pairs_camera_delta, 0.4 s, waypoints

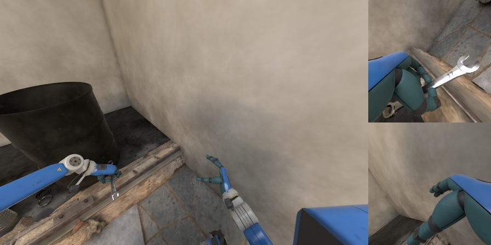R 94 215 581, -84 -19 52, 49 -69 53, 96, tips 15 -12 123, 21 106 124, 4 106 125. L -385 311 667, -3 79 62, -88 28 -40, 6, tips 17 -30 106, 18 -57 108, 6 -45 63. Base. Head -10 35. Camera 884, 0 -82 -57

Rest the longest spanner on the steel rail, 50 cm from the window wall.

R: position x=+0 y=+0 z=+0 | L: position x=-16 y=+39 z=+32 rotation rx=-6.8 ry=-5.6 rz=-6.1 grip=-6 thumb thumb_x=+0 thumb_y=-2 thumb_z=-2 index index_x=+1 index_y=+6 index_z=-3 middle middle_x=+0 middle_y=+0 middle_z=+0 | base forward=+0 left=+0 turn_left=+0.0 | head pan=+0.0 tilt=+0.1
